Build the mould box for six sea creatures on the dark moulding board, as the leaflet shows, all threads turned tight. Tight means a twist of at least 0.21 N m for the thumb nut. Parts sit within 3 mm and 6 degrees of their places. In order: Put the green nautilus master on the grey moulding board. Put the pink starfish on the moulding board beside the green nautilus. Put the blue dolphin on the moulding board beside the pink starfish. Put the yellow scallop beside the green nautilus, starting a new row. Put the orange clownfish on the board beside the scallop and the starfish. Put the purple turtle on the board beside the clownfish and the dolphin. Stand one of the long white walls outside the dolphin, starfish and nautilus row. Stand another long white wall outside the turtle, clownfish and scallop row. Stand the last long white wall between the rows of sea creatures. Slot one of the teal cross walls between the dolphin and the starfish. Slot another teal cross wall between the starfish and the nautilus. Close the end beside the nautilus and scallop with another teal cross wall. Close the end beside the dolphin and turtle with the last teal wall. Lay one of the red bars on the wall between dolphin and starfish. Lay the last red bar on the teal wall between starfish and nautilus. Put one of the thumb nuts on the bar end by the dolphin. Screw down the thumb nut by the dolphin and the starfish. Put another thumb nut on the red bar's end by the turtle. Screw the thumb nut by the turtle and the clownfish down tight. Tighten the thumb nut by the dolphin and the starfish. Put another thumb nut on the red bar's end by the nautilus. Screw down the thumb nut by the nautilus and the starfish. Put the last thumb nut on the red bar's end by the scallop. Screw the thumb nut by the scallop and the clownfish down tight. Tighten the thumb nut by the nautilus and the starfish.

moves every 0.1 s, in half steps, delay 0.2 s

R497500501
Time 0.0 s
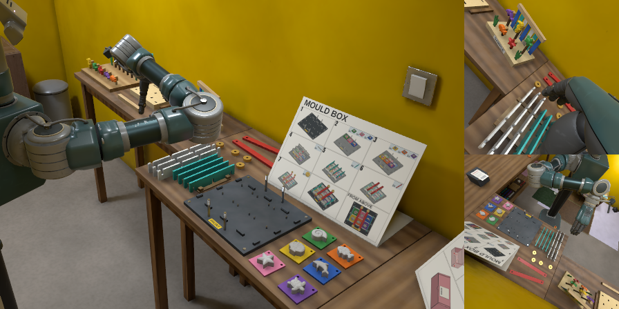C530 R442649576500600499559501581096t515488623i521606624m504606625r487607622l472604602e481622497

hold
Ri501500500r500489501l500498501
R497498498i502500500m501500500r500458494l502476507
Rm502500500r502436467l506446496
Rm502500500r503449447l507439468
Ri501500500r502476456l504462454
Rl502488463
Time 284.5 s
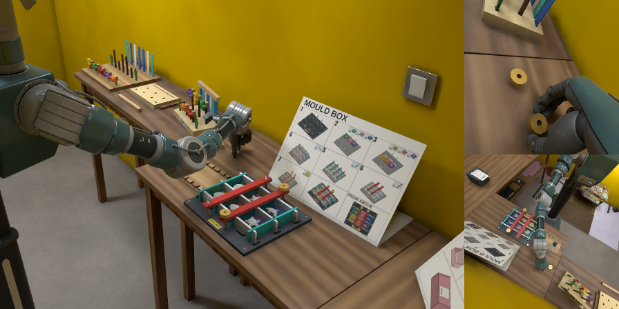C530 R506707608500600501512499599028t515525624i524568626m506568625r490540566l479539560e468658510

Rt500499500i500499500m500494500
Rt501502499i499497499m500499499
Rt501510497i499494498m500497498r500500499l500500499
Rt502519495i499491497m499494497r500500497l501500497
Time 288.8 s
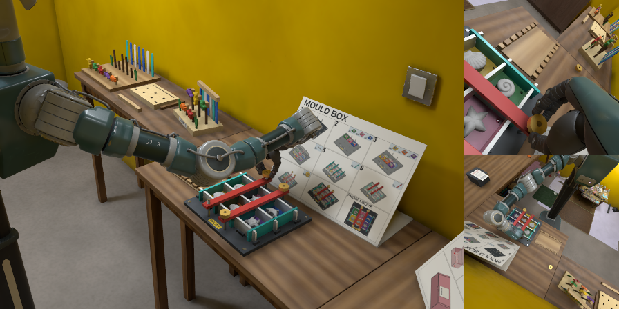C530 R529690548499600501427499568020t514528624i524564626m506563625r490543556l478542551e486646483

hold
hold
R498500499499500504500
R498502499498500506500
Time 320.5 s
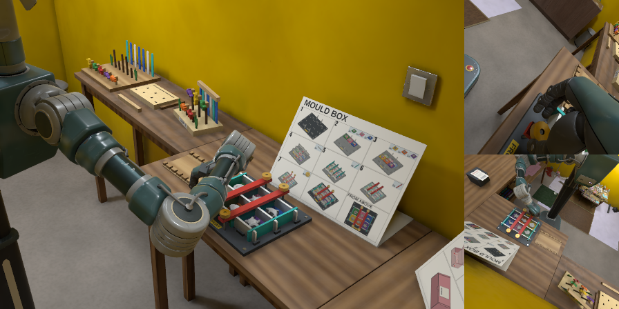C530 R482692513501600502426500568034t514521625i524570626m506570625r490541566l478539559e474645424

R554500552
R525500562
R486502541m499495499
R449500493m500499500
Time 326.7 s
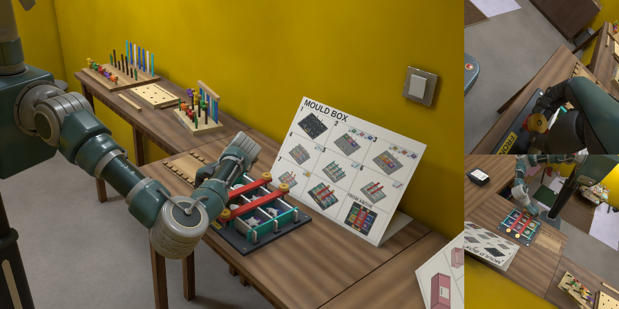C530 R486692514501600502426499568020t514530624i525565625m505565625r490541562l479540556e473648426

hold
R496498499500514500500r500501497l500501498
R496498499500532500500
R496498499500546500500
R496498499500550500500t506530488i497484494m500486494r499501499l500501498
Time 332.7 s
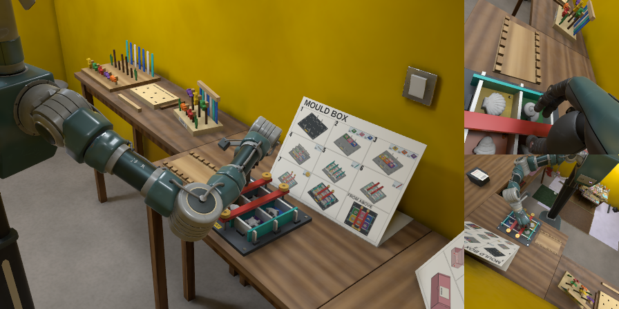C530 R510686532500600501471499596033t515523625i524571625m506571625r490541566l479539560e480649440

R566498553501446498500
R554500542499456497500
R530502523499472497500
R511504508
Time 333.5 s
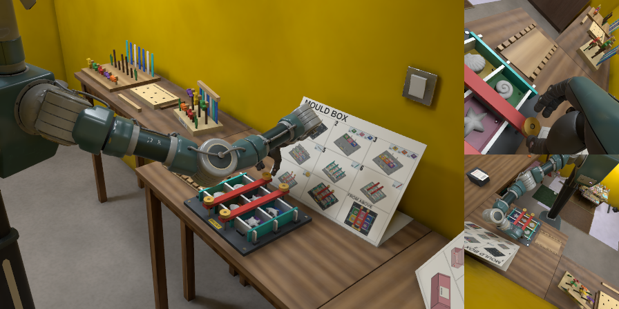C530 R529687547500600502427499568033t515523625i524571625m506571625r490541566l479539560e487644481

hold
R496512499
R496524499
R497526501
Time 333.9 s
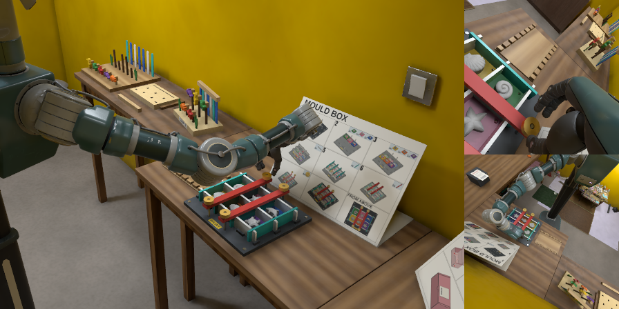C530 R529687547500600502427499568033t515523625i524571625m506571625r490541566l479539560e487644482

R497516501
R496508499
hold
hold
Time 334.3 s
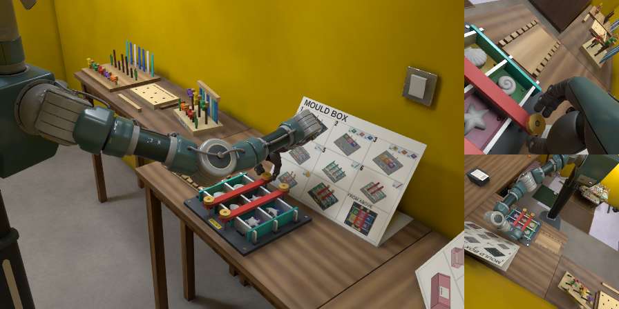C530 R529692548500600502427499568033t515523625i524571625m506571625r490541566l479539560e487645482

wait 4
R497496498
hold
hold
hold
R506498512499498497500t500501500i500499500
R516498523m500499500
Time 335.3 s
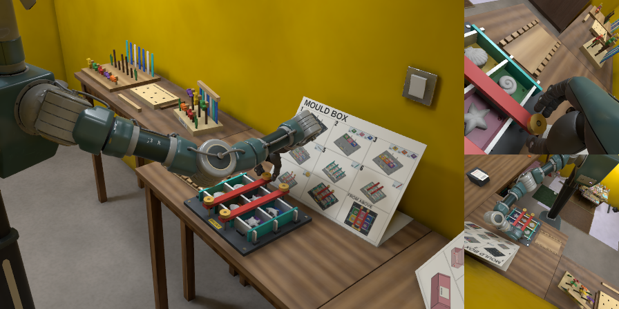C530 R529692547500600502427499568033t515523625i524571625m506571625r490541566l479539560e487645482

R508498530
R490498522
R466500489
R449500455
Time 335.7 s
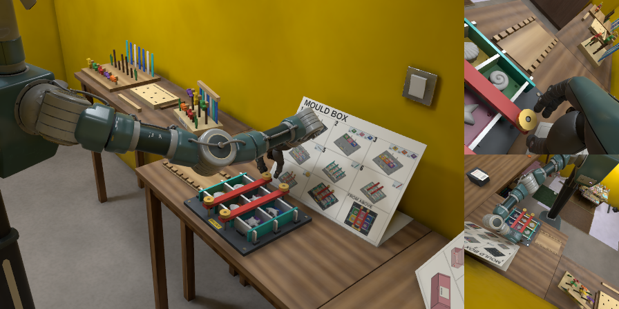C530 R532692552501600501426500568032t515523625i523570625m506570625r490541566l479539560e487642489

R461500437
R493498444
R528496481
R545500519
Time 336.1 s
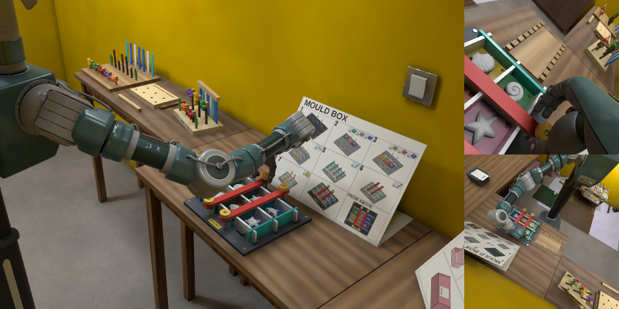C530 R525693545502600501426500567035t512521625i523570625m506570625r490541566l479539560e486648476

R548500546
R531496543m499492498
R502496526m500493498
R477498501i499494499m500499500
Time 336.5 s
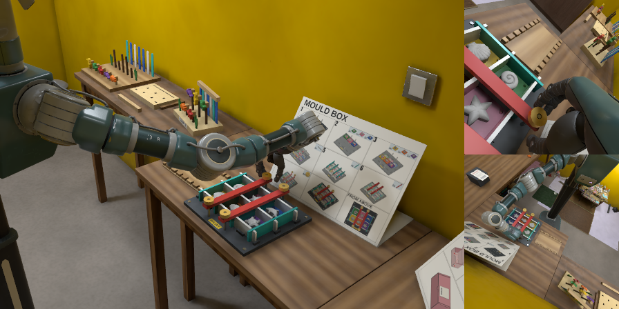C530 R533693548500600502426499567036t515523625i525577626m506572626r490541566l479539560e487643486

R468498483i500498500
R474496482
R484498489
R492498497
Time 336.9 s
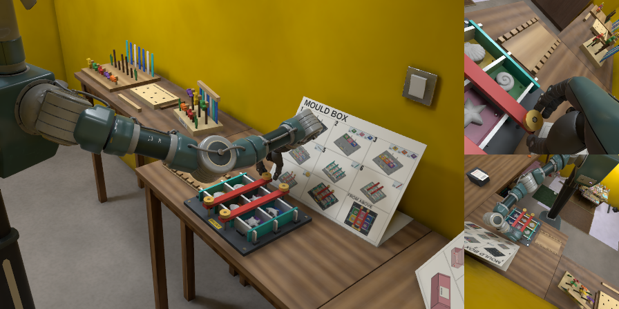C530 R530692548501600501426500568031t515524625i524570626m506570625r490541566l479539560e487644485

hold
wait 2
Rt500504500i500496500m500497500
Rt500505500i500494500m500495500
Rt500505500i500494500m500495500
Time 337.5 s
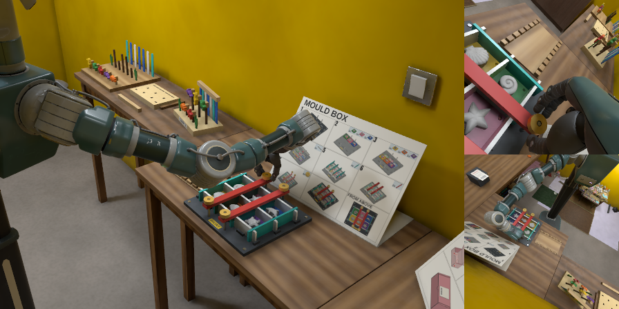C530 R529692547501600501426500568031t515524625i524570626m506570625r490541566l479539560e486646482

Rt500505500i500494500m500495500
Rt500509497i499495498m500496498r500500499l500500499
Rt502524492i498489496m499490495r500500497l500500497
Rt504536484i497482493m499484492
Rt504537483i497481493m499482492r500500497
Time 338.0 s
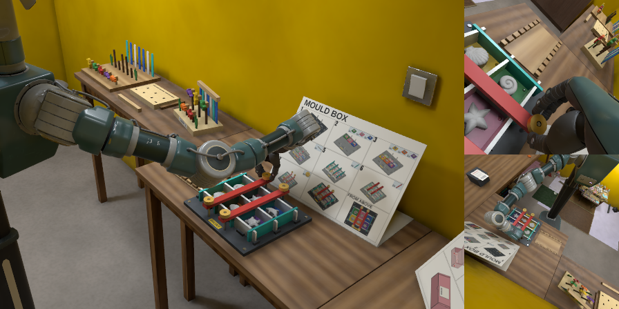C530 R529692547501600501426500568022t515527625i524564626m506566626r490541566l479539560e486646482

Rt504537483i497480493r500500497l501500498
Rm500481492l501501498
Rr500500497l501501498
Rr500500497l500500498
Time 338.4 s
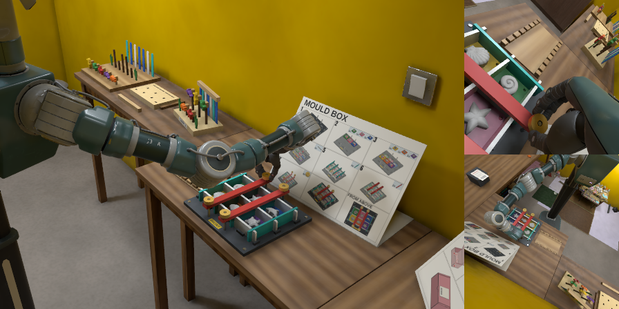C530 R529693547501600501426500568019t515530624i524564625m506565625r490540562l479539557e486646482

hold
Rr500501497l500500498
R497498498500514500500
R496498499500532500500
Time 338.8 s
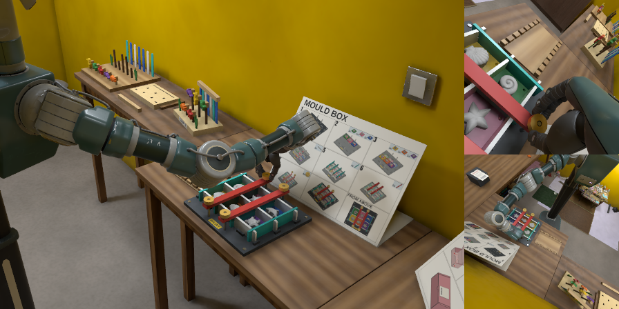C530 R529693547501600501426500568019t516530624i524563625m508565625r490540559l479540554e486646482

R496498499500546500500r499501499l500501498e498520447
R497498501500550500500
R497498501500552500500
R500498500501552498500t510537483i497483493m497480491r500501499
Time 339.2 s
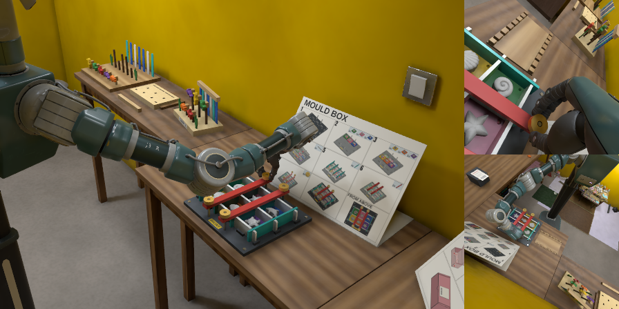C530 R529692547501600501436500577019t513529624i524562625m508566625r490541557l479540553e486649476

R500498500501552498500
R500498500501550498500
R497498501500550500500
R497498501500552500500t513537482l500501500
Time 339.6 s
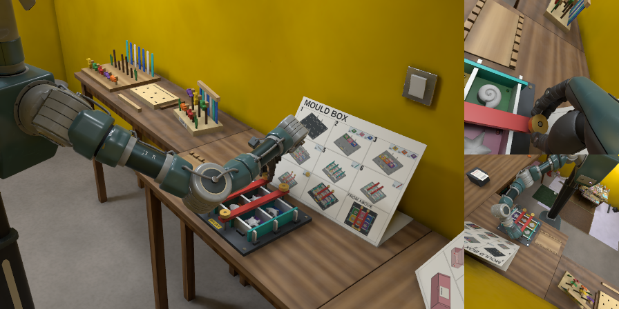C530 R529692547501600501470499596018t511530624i526561625m507566625r490542556l478541551e484652465

R500498500500552500500
R500498500501552498500
R500496500501540498500t516536482i495483493m499480490
hold
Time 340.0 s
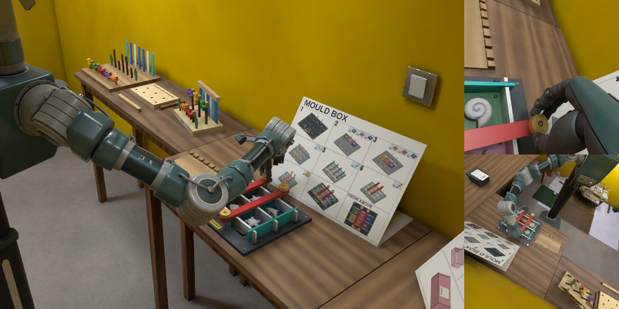C530 R529692547500600501504499600017t509531623i526561625m506566625r490543556l478542551e482654457

R500496500500508500500
Rt517536483
hold
R500496500498504499500t518537482i494482492
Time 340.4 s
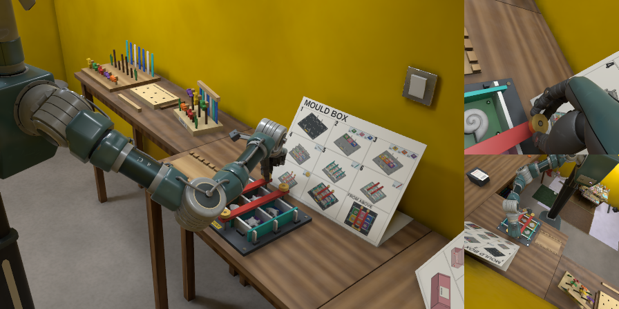C530 R529692547501600502521498598017t509531623i527561625m506565625r490543556l478542551e481654454

R499496502498516499500
R499496502498530499500
R498496499500538500500t518537481i494481492m500481491
R500496500501536498500
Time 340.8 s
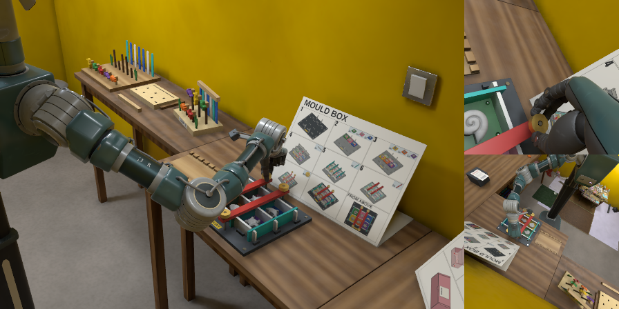C530 R529692547501600501525499597017t511530623i526561625m505565625r490543556l478542551e481654454

R500496500501524498500
Rt519538481
hold
hold
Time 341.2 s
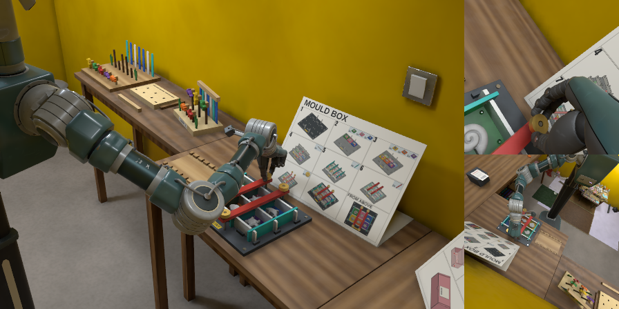C530 R528692547501600501543498590018t511530624i526561625m506565625r490543556l478542551e480656453

Rt514528490i496486495m499485494
Rt504509498i499496499m500496499
Rt499500500i500501500m500501500
Rt500499500i500502500
Rt501499500i499503500m500502500
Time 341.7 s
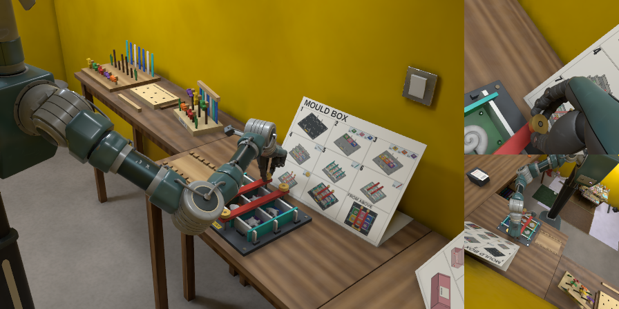C530 R528692547501600502545498589020t511529624i526562625m506566626r490543556l478542551e480656453

Rt501499500i499502500m500502500
Rt501494500i499506500m500506500r500499502l500499501
Rt503492500i499508500m500506500r500499504l500498504
Rt503494500i499506500m500504500l501498506
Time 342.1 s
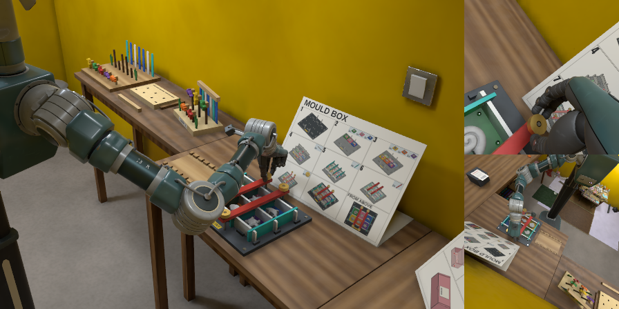C530 R529692547501600502546498589026t511526624i526566625m506569626r490543556l478542551e480655453

Rt503499500i499503500m500501500r500499506l501499503
Rm500499500l500500502
Rr500499505l500500502
Rr500500502
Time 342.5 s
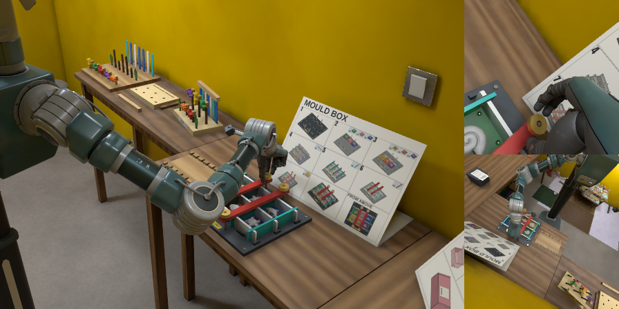C530 R529692547501600501546498589037t514520624i524572625m506573626r490541562l478540556e480655453

Rr500500502
Rl501500501
Rm500501500
R497486498t500494500i500506500m500506500l500500501
R497466493t500493500i500507500m500507500
R497450469500498500500
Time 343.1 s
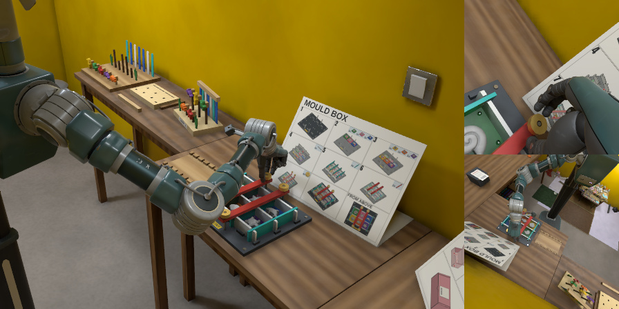C530 R529692547501600501546498589036t515521624i524573625m506573626r490541566l479540558e480656453

R495450431500496500500
R493458398500494500500l501499501
R492466382500492500500
R490474391499492502500e489398393
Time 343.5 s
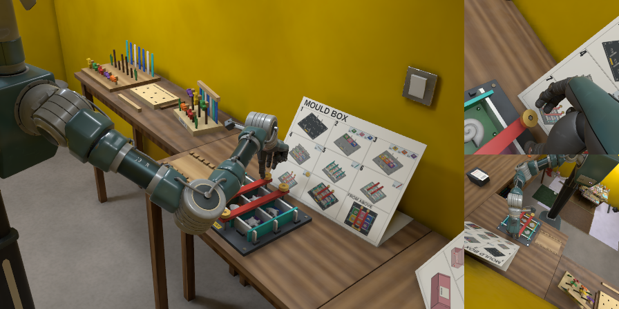C530 R528684541501600501544498590049t515515624i524579625m506579626r490541566l478540559e481651446

R491478411499494502500e488410419
R493480429499494502500e478460444
R491484428499494502500e459532457
R491480408500494500500e441570459
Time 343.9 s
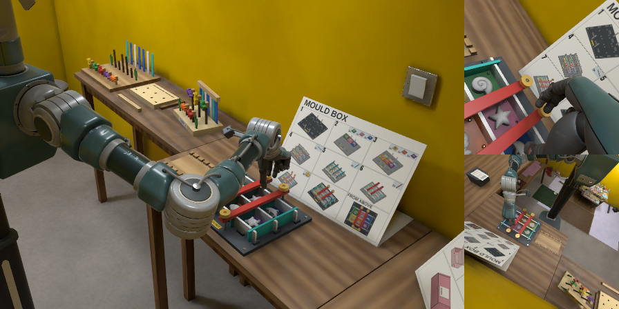C530 R527678520501600501540498592050t515514624i524579625m506579626r490540566l479539560e479633425

R491476387500494500500e430574456
R491472377498492499500e433558460
R491474377497492501500
R491474379497490501500
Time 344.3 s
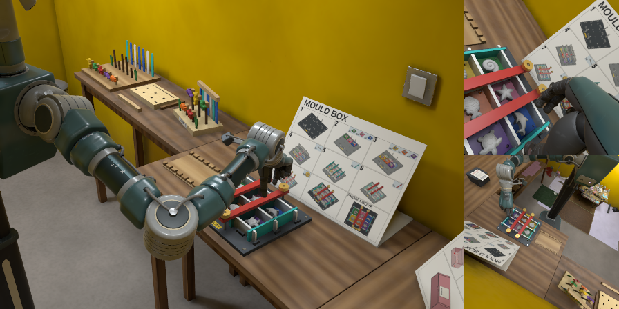C530 R526674504502600502535498593050t515514624i524579625m506579626r490540566l479539560e468642416

R489476386499492502500
R490478398499492502500
R492484421499494502500
R495490458
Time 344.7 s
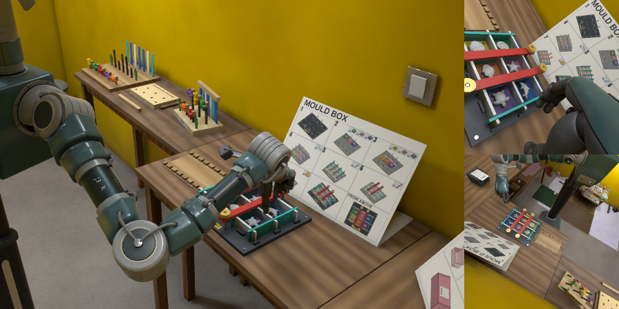C530 R524669479502600502530498595050t515514624i524579625m506579626r490540566l479539560e457650410

R497498486
hold
R499500502
hold
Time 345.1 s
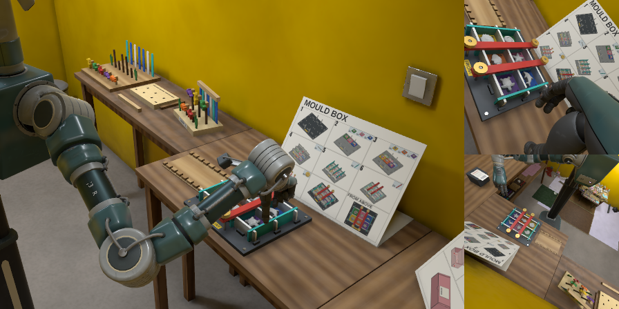C530 R523667469502600502527498596050t515514624i524579625m506579626r490540566l479539560e453652408

hold
hold
R499500502
hold
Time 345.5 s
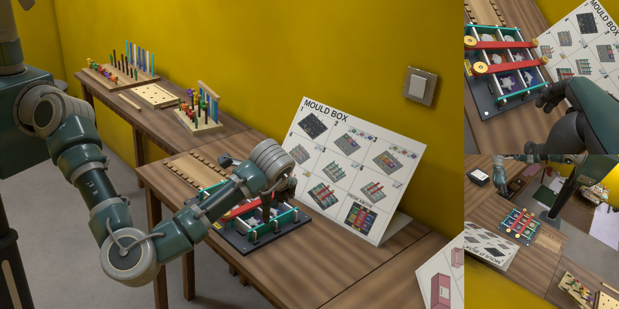C530 R524667469502600501527498596050t515514624i524579625m506579626r490540566l479539560e453652409

hold
hold
hold
hold
